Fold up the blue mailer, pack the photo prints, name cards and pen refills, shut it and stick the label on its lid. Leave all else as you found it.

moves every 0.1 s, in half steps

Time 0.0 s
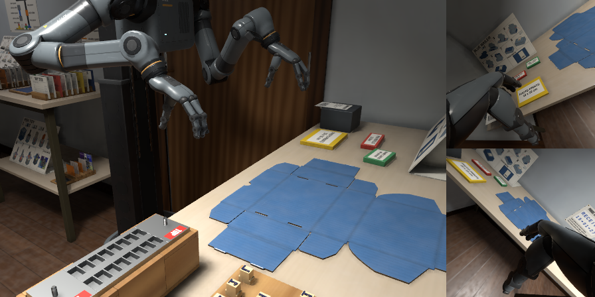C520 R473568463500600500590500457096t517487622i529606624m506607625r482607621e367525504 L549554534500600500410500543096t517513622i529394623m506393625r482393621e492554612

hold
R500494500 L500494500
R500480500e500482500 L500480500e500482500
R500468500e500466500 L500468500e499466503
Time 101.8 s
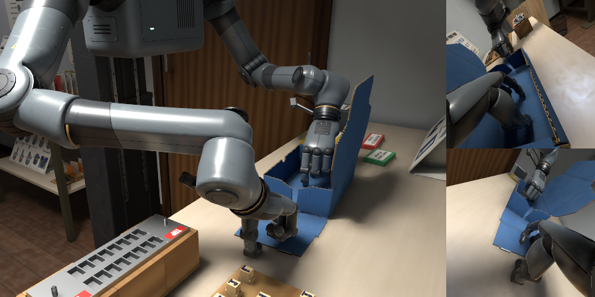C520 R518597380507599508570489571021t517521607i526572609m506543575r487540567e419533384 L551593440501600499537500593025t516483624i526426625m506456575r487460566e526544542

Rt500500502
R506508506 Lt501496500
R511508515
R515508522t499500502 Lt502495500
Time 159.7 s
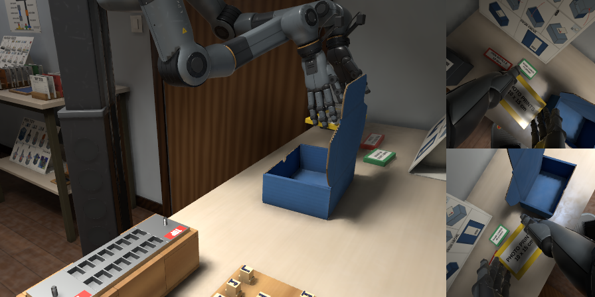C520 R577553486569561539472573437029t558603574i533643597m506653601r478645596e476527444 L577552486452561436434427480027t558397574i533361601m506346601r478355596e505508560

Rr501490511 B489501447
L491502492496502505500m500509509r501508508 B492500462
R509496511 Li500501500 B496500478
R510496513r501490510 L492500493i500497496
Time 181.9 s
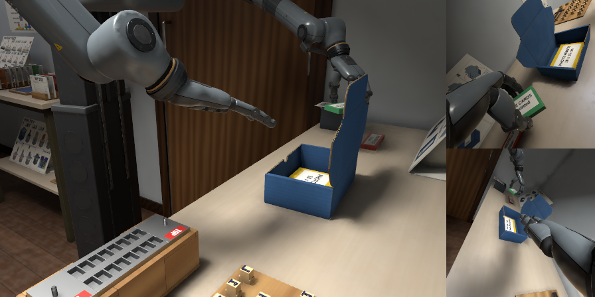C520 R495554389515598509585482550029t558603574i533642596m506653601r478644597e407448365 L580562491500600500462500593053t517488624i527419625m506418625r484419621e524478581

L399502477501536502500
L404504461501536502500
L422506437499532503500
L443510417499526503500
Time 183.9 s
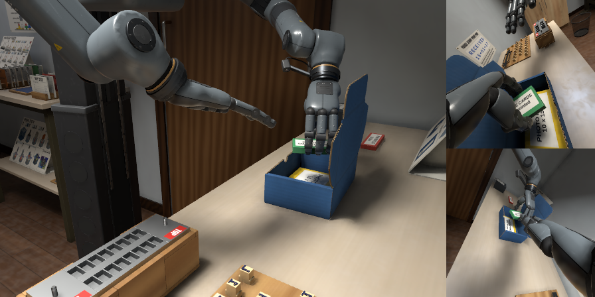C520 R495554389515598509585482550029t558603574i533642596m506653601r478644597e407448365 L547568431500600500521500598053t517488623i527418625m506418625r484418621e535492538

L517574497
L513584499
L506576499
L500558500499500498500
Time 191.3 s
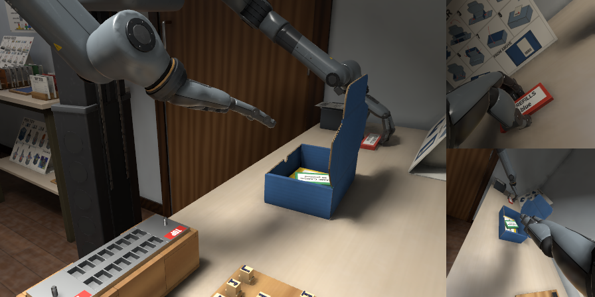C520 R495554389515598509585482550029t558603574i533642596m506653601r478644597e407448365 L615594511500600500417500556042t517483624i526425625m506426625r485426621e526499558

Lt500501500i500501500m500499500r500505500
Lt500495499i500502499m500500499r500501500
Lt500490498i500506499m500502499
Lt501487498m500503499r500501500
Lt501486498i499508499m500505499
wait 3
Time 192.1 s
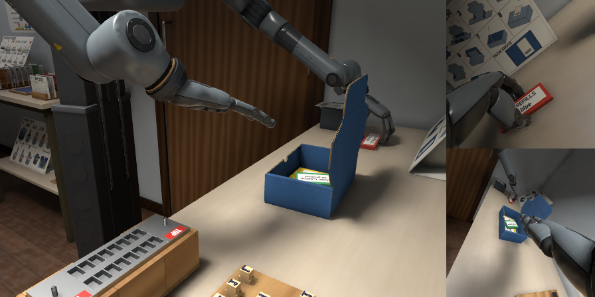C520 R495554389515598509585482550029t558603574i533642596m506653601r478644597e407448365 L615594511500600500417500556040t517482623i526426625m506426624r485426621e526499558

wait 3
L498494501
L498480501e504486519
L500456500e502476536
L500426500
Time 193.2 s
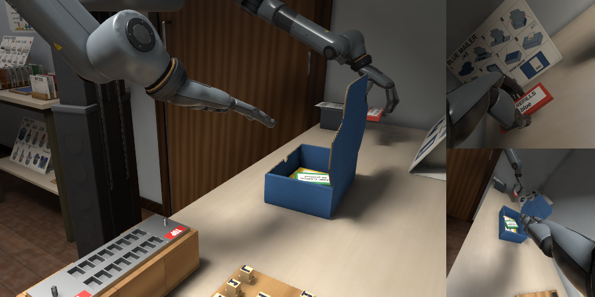C520 R495554389515598509585482550029t558603574i533642596m506653601r478644597e407448365 L615571511501600500417501556040t517482623i526426625m506426624r485426621e526488573

L499422498
L500462500
hold
hold
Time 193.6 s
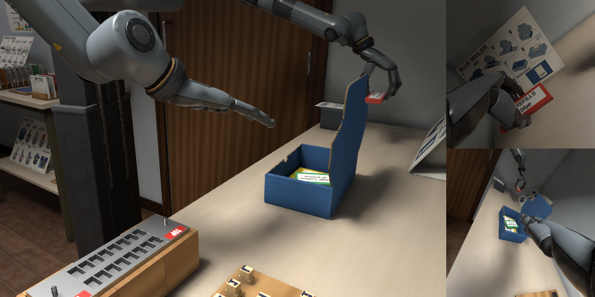C520 R495554389515598509585482550029t558603574i533642596m506653601r478644597e407448365 L615558511501600500417500556040t517482623i526426625m506426624r485426621e526483577

hold
L460504482
L416506463
L397506458501500502500
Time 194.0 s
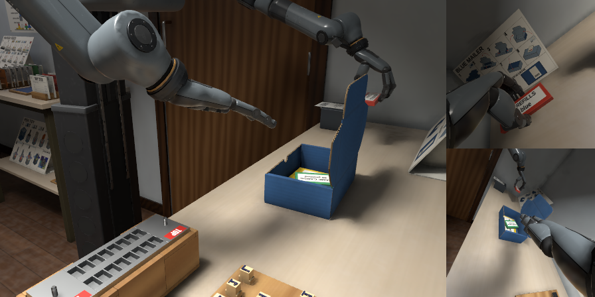C520 R495554389515598509585482550029t558603574i533642596m506653601r478644597e407448365 L609559509500600500417500556040t517482623i526426625m506426624r485426621e522484580

L400506458
L401508456
L401510456
L401510456e470522513
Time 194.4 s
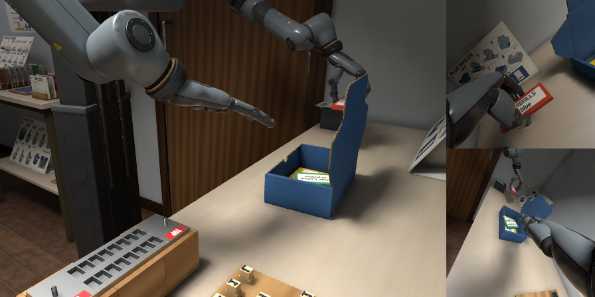C520 R495554389515598509585482550029t558603574i533642596m506653601r478644597e407448365 L588560500500600500417500556040t517482623i526426625m506426624r485426621e515489585

L402508457e474522508
L405508451e477530497
L410510443501498502500e481542483
L427510429e492550466
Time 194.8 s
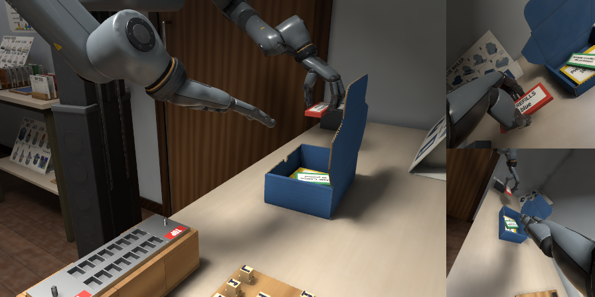C520 R495554389515598509585482550029t558603574i533642596m506653601r478644597e407448365 L565562488500600500416500555040t517482623i526426625m506426624r485426621e510495584

L441512414e503556445
L460514403e512554429
L469514398500500500500t500487498m500504500r500503499e515550418
L473512398e515544413
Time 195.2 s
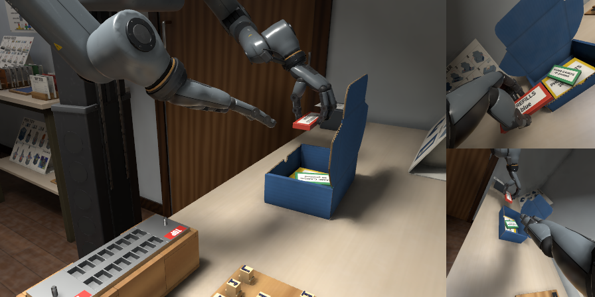C520 R495554389515598509585482550029t558603574i533642596m506653601r478644597e407448365 L555564468500600500416500554040t517482623i526426625m506426624r485426621e511507570

L475512397e513538410
L476512398500498500500e511532406
L475512397e507526404
L475514397e502518404
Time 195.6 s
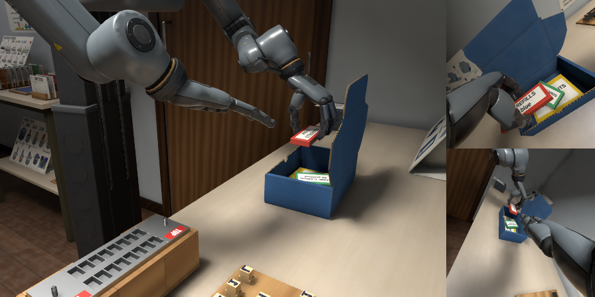C520 R495554389515598509585482550029t558603574i533642596m506653601r478644597e407448365 L549567446500600500416499553040t517482623i526426625m506426625r485427621e513514549

L477512405e499512410
L487506441e498506444
L495500480e499502482
hold
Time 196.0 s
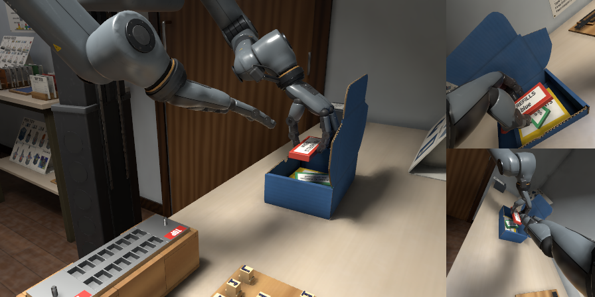C520 R495554389515598509585482550029t558603574i533642596m506653601r478644597e407448365 L546568432500600501416499554040t517482623i526426625m506426625r485427621e513516536

hold
L499500503
hold
L505518497
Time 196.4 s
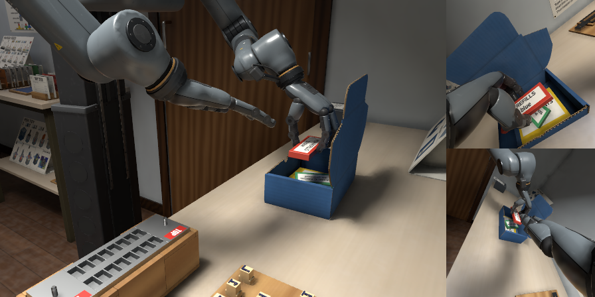C520 R495554389515598509585482550029t558603574i533642596m506653601r478644597e407448365 L546568433500600500416500554040t517482623i526426625m506426625r485427621e513516537

L516548491500498500500
L517566493
L510564497
L503552501e494504490
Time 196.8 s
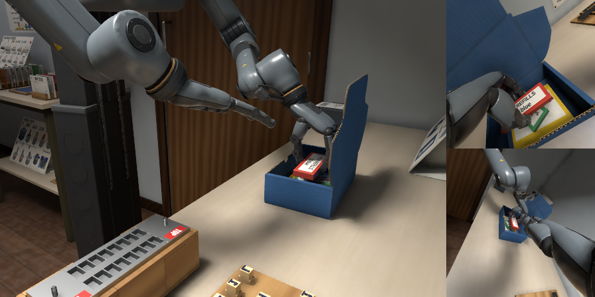C520 R495554389515598509585482550029t558603574i533642596m506653601r478644597e407448365 L548580431500600501415499553040t517482623i526426625m506426625r485427621e511517533

L500540500
L500522500
L499510503t502487498m500504499r500501500
hold
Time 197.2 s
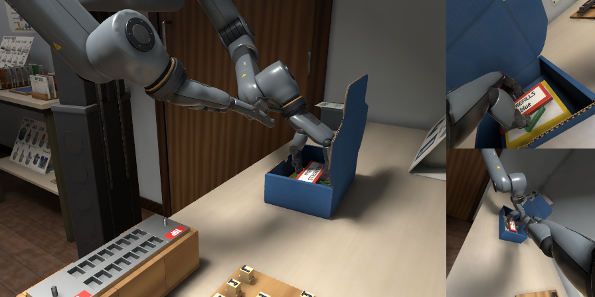C520 R495554389515598509585482550029t558603574i533642596m506653601r478644597e407448365 L548585431500600500415500553040t517483623i526426625m506426625r485427621e511517532

L501510502500500500500
hold
L499508503
Lt501493499i500503499m500502499r500501500
Lt499500500i500501500m500501500r500501500
Lt500501500i500499500m500499500r500499500
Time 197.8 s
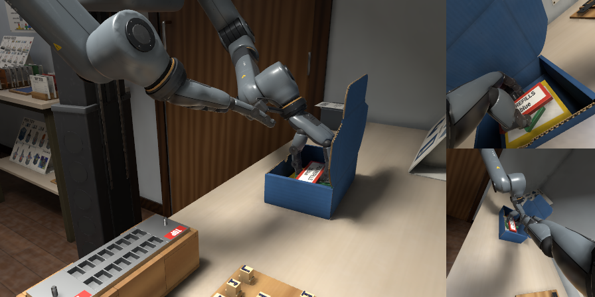C520 R495554389515598509585482550029t558603574i533642596m506653601r478644597e407448365 L548585431500600500415501553041t517483623i526426624m506426624r485427621e510517532

Lt500501500i500498500m500498500r500498500
Lt500502500i500497500m500497500r500497500
Lt500503500i500497500m500496500r500497500
Lt500506500i501493500m500492500r499494500
Li501492500m500492500
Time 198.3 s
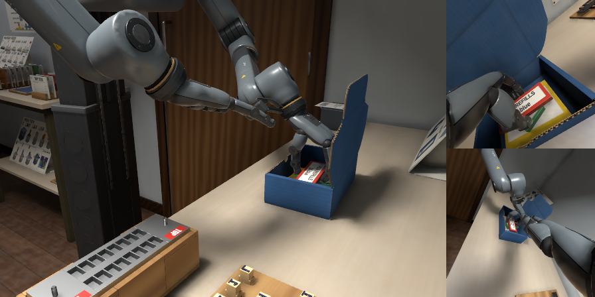C520 R495554389515598509585482550029t558603574i533642596m506653601r478644597e407448365 L548585431500600499415501553048t517487623i526423624m506422624r485422621e510517532

Lt500505500i501492500m500493500
Lt500500501m500495501r500498500
Lt500498500
Li500497501
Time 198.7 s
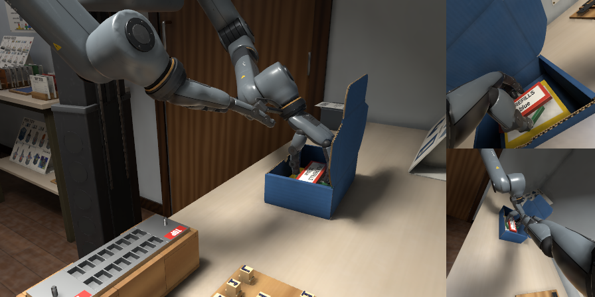C520 R495554389515598509585482550029t558603574i533642596m506653601r478644597e407448365 L548585431501600499415501553057t517490624i527416624m506417624r484418621e510517532

L501498502i500500501m500498501r500502500
L501484502t500493500i500505500m500501500r500505500
L501456502t500492500i499507500m500503500r500499500
L497424502t500492500i500506500m500504500r500498500
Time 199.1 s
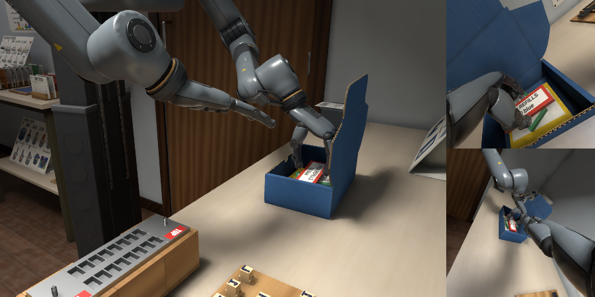C520 R495554389515598509585482550029t558603574i533642596m506653601r478644597e407448365 L548579431500600500415500553047t517483624i526421625m506418624r484420621e511517533

L482410508t500504500i500499500m500501500e517488525
L462416522
L463438524
L480472514
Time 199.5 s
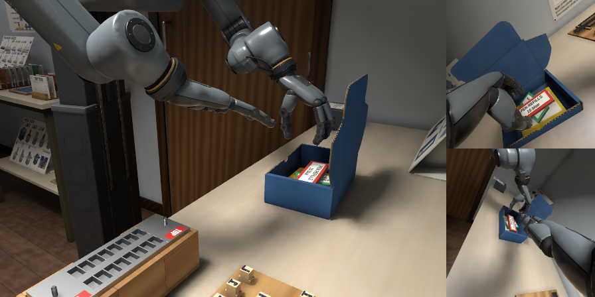C520 R495554389515598509585482550029t558603574i533642596m506653601r478644597e407448365 L542563435501600499415501553052t517487624i527419625m506419624r484419621e513516540

hold
hold
hold
Lt500501500i500499500
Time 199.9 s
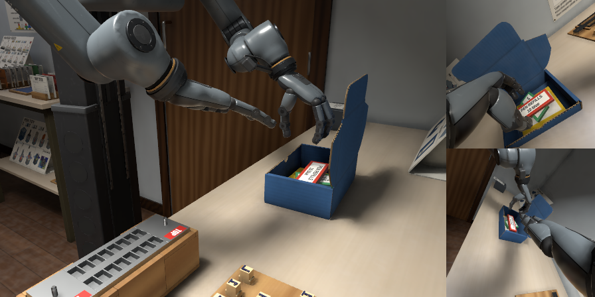C520 R495554389515598509585482550029t558603574i533642596m506653601r478644597e407448365 L542564435500600500415500553053t517488624i527419625m506419624r484419621e513516540

Lt500506501i501493501m500510497r500506499
Lt500515501i502484501m500529480r502526488
Lt500521499i502481499m500534463r503537469
Lt500518497i501485497m500523459r502531454
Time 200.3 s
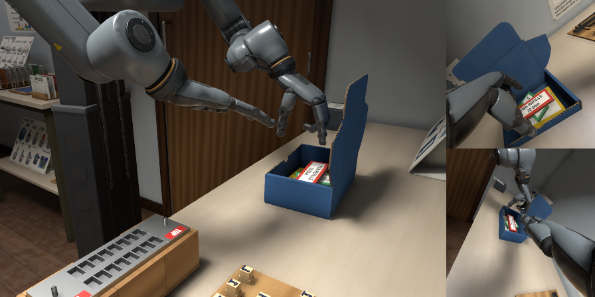C520 R495554389515598509585482550029t558603574i533642596m506653601r478644597e407448365 L542563435500600500415500553063t517506624i528400625m506452595r487452598e513516540

Li501492498m500509473r501515464
Lm500501489
Lm500501496r500501493
Lm500500498r500499495
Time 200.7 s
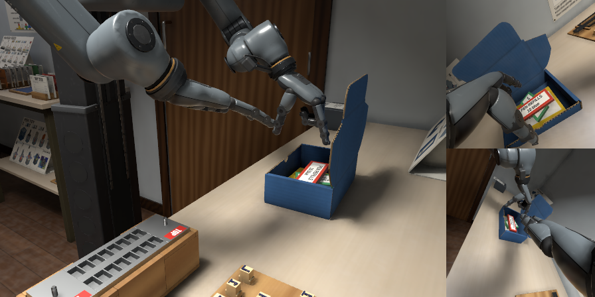C520 R495554389515598509585482550029t558603574i533642596m506653601r478644597e407448365 L542563435500600500415500553071t516513622i529395624m506456576r487461570e513516540

hold
hold
Rt504498501i500498502m500498502
Rt520479513i499490511m500478516r501489510
Rt520450532i497479520m500426520r505448523
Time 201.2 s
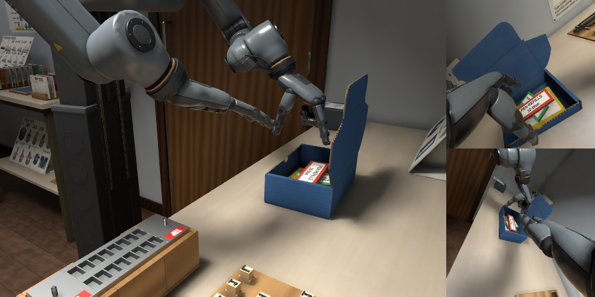C520 R495554389515598509585482550029t565598577i533639600m506646608r478641600e407448365 L542563435500600500415500553071t516513622i529395624m506456575r487460567e513516540

Rt495423544i496470522m500400485r508409501
Rt451411537i497475516m500422456r507415461
Rt446433518i498484508m500467456r503453451
Rt461462502
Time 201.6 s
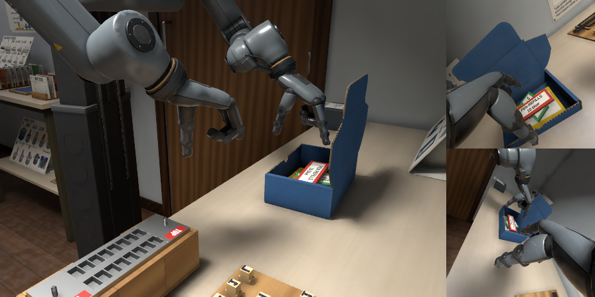C520 R495554389515598509585482550057t537503625i529608623m506544581r487541578e407448365 L542563435500600500415500553071t516513622i529395624m506456575r487460567e513516540

Rt485483496m500499494
Rt490493498m500500498r500500495
hold
R503498501501502502500t496508501i500497501 Lt500490502i499507501
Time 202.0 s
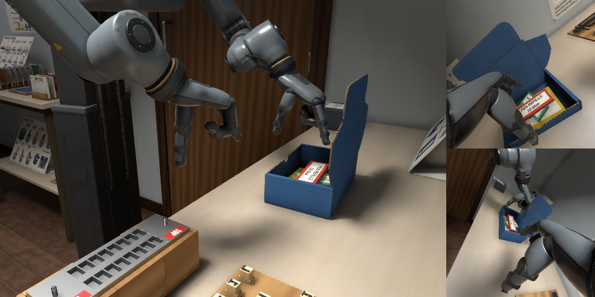C520 R495554389515598509585482550071t518487622i529606624m506544575r487540567e407448365 L542563435500600500415500553071t516513622i529395624m506456575r487460567e513516540

R516490507510512501500t498514502i499492502 L502500503494494501500t500485502i499513501
R530480515519522501500t500517501i499489501 L502500508486486504500t500483502i498515501
R533476518523528503500t500513500i499488500 L503502512484482505500t500487500i499512500
R536474518524528502500t500511500i499490500 L504502511483484503500t500489500i499512500
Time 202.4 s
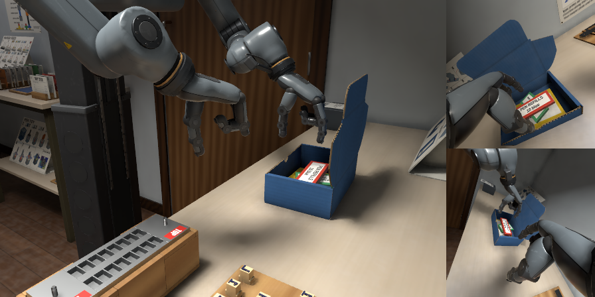C520 R500551392516597518591479535047t517505624i528593625m506544575r487540567e406450365 L542564436498600492411502546045t517495624i527412625m506456575r487460567e510518543

R536474518524528502500t500512500i499489500 L504502511483484503500t500488500i499512500
R538474517523528500500t500515500i499489500 L503502510483482503500t500487500i499512500
R536476518522528501500t500513500i499490500 L505502509483482503500i499512500
R536476518523528503500i499489500 L503502510483484503500t500493500i499512500
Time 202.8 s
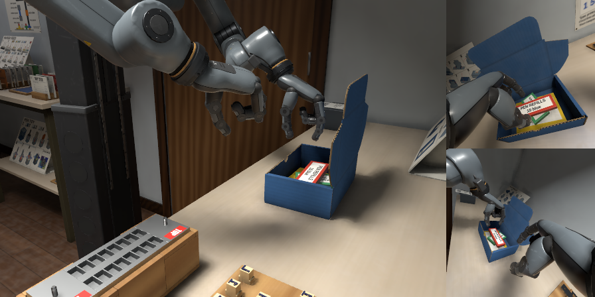C520 R508545396520593531596476511025t517521624i527580625m506544575r487540567e402458366 L544564438498598479406505533023t517481624i526427625m506456575r487460567e505520547

R536474518524528502500t500505500i499488500 L502502511486484504500t500493500i499505500
R536474518523528500500t500505498i499490498m500500499r500500499 L503502510486482504500t500495500i500503500e482506513
R536476518522528501500t500499500i500497500m500501500r500499500 L503502510483482503500t501492498i499511497m500500499r500500499
R536476518523528503500t500503499i499494499m500500499r500500499 L503504510483484503500t500499500i500503500m500501500r500501500
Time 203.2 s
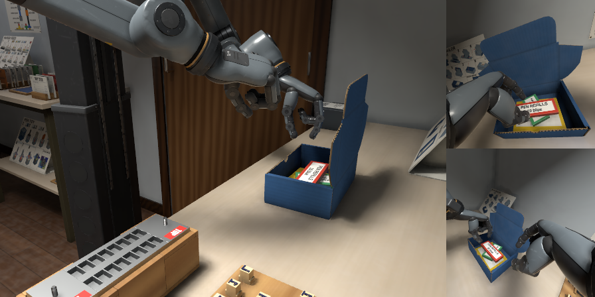C520 R515540400525587542597477490013t517527623i525567624m506544574r487540566e398471369 L544564439498595469403505522013t517475624i525434625m506456575r487460567e500522550

R534474519524528502500t501515496i499483495m500500498r500500498 L503502510483484503500t500496499i499504499r500501500
R534474519523528500500t500501500i500498500m500499500r500501500 L503502510483482503500t501486496i499511496m500500497r500500498
R536474518522530501500t500495502i501506502m500500501r500500501 L502504511483482503500t500499500i500499500m500499500r500499500
R537476520522528501500i501510503 L502502508483484503500t501496499i500504499m500500499r500499499
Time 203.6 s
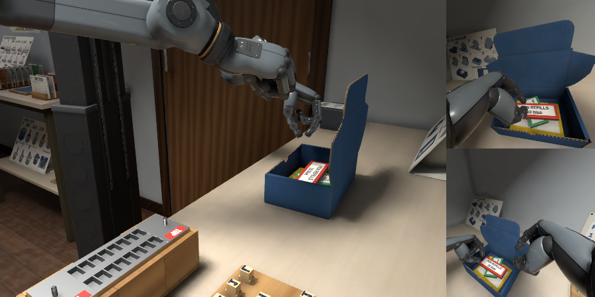C520 R524534404535579551591484463007t517529623i525563624m506544574r487541566e396489377 L545565441501590456400505507000t518464621i524445622m506456573r487460565e494524552

R535476521523528500500 L503502510484484505500t499507502i501491503m500500502r500500501
R535476521524528502500 L503504510484482505500m500500501
R535476521523528503500 L506510503485482502500
R541476520522526501500 L509518495485484502500
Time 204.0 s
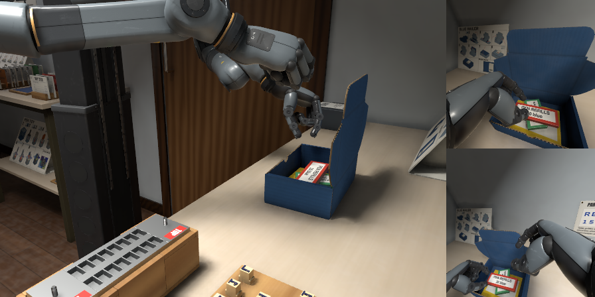C520 R531529408543571556583493445014t517526624i525567625m506544575r487540566e400506388 L546565443504585447400502495007t517470623i525437625m506456575r487460566e488526552

R564484511517522502500 L515524487488488503500e494506482
R590494504512516500500 L520530479491490501500e504504475
R606502499 L525538467496494500500
R601506495e599514491 L527542463
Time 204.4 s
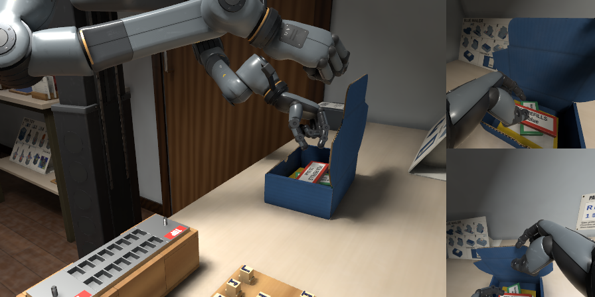C520 R546526411551564557574500433014t517525624i525567625m506544575r487540566e418517393 L549571439508580441401501487009t517471623i525436625m506456575r487460566e488527546

R562504495 L518526476498500501500
hold
R496498500
hold
